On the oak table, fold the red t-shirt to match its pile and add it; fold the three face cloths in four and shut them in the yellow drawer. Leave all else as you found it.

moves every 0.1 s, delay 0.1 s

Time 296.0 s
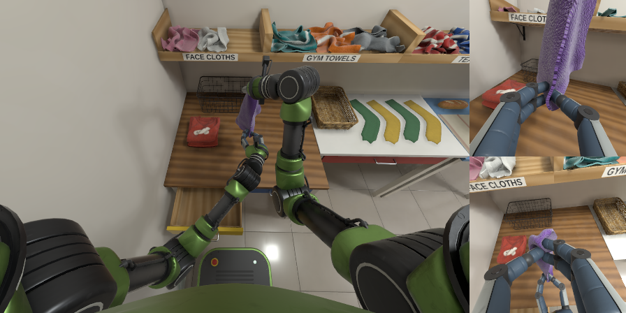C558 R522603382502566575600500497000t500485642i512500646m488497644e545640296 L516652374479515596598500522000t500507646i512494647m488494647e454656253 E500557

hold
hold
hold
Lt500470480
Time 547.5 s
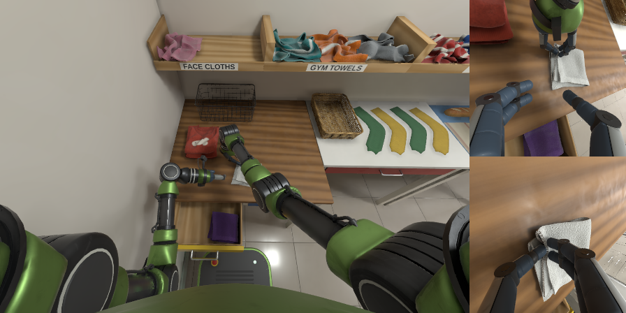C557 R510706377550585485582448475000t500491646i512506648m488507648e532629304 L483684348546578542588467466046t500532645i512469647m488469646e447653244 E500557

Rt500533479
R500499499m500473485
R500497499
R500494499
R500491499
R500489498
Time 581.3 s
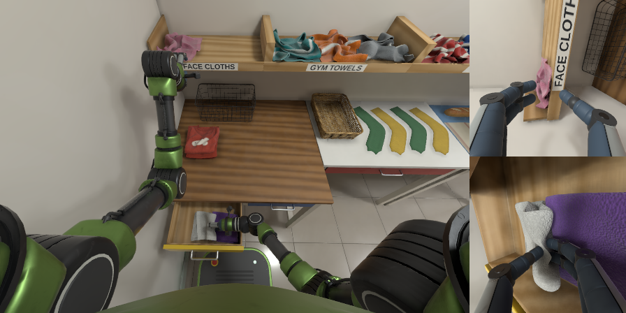C557 R477732300436576509577564505003t500486644i512506647m488508645e564652236 L453596423502523597499597477036t500527645i512474646m488474646e449627312 E500557

R501497500t500486501i500520499m500519501
R502496500t500483502i500522500m500520502
R502496500500501498500t500482502i500521500m500518501
R504496499500501497500t500492501i500509501m500508501
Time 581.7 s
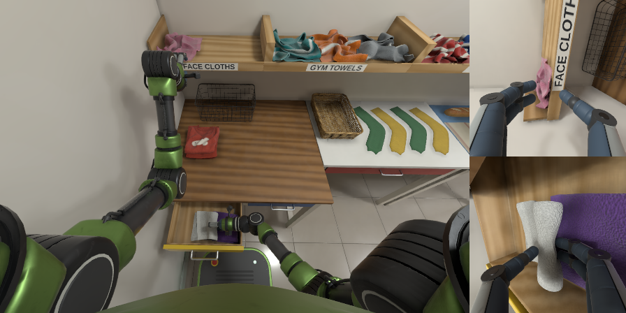C557 R477731301436577509577564505033t500474645i512524646m488524646e565652236 L453596423502523597499597477036t500527645i512474646m488474646e449627312 E500557

R506496499500501495500t500499500i500502500m500502500
R507496498500500494500
R507494499500500493500i500498500
R506491499500501491500
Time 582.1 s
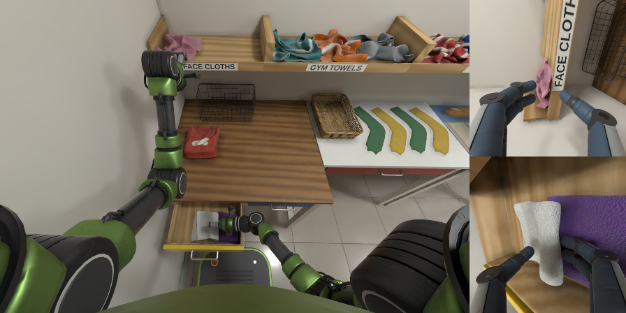C557 R479730300441580509581559504042t500470646i512529646m488529647e566651234 L453596423503523597499597477036t500527645i512474646m488474646e449627312 E500557

R504486499500501488500
R500481499500501486500
R495477499500501485500
R491476499500502484500
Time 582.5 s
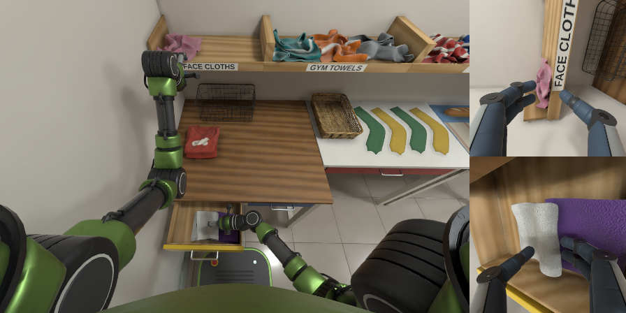C557 R480725300454588509589546503041t500471645i512528647m488529647e569651231 L453596423503523597499597477036t500527645i512474646m488474646e449627312 E500557

R487477500500502485500
R486481500500502487500
R487486500500501490500
R492492500500501494500
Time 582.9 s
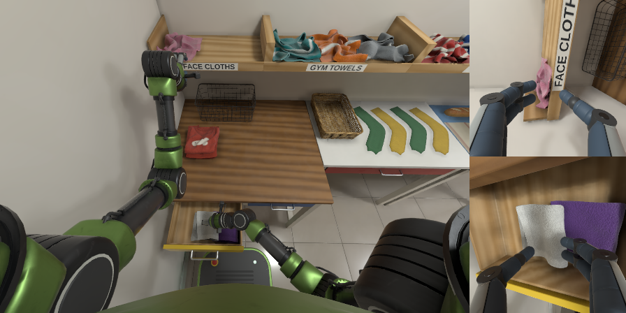C557 R476718301470595510595530501041t500471645i512528647m488529647e570651235 L453596423502523597499597477036t500527645i512474646m488474646e449627312 E500557

hold
hold
hold
hold
R496500499500500499500t500505500i500495500m500495500
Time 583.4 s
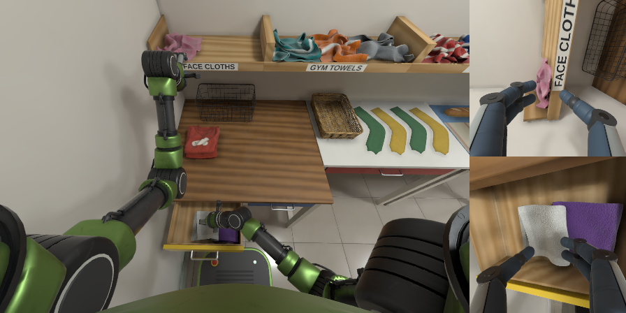C557 R475717301473596510596527500041t500471645i512528647m488529647e569652237 L453596423503523597499597477036t500527645i512474646m488474646e449627312 E500557

R492501499500500497500
R486504499500500495500t500505500i500495500m500495500
R482506499500501494500t500505500i500495500m500495500
R480508500500501493500t500502500i500498500m500498500
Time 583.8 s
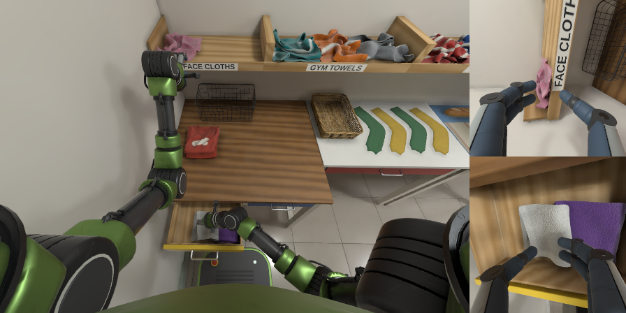C557 R472718301477597510597523500031t500475645i512523647m488524647e567652239 L453596423502523597499597477036t500527645i512474646m488474646e449627312 E500557

R479511499500501492500t500507498i500494499m500494499
R480513500500501492500t500502500i500498500m500497500
R481516499500501493500t500507498i500495499m500494499
R484519499500500493500t500499501i500500501m500499500
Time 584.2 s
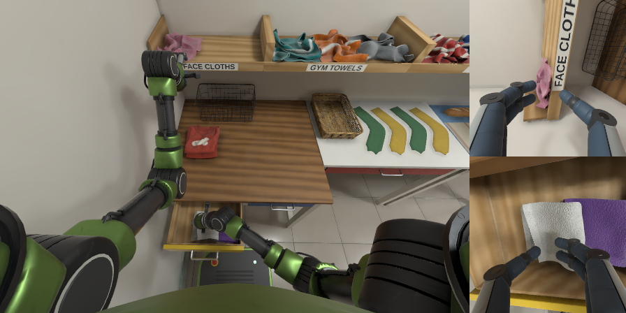C557 R465722301487599510599513499022t500480645i512519646m488519646e560653245 L453596423502523597500597477036t500527645i512474646m488474646e449627312 E500557

R486522499500500494500
R491523500500500495500
R494523499500501496500
R498522499
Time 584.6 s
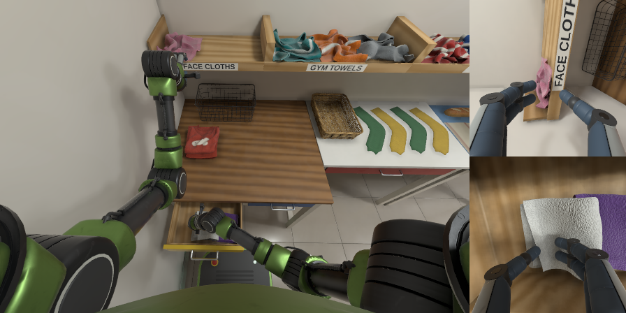C557 R461730301494599510600506499022t500480645i512519647m488518646e553653250 L453596423502523597500597477036t500527645i512474646m488474646e450627312 E500557

R499521499
R500517499
R500513499
R501508499
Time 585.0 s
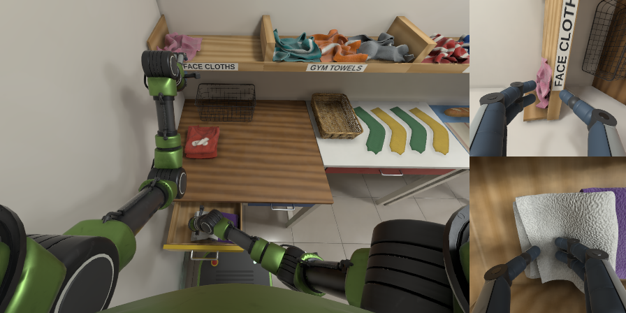C557 R460737301496599510600505498022t500480645i512519647m488518646e549652252 L453596423502523597500597477036t500527645i512474646m488474646e450627312 E500557

Ri500500499m500501501
hold
hold
R499504499
R496503499
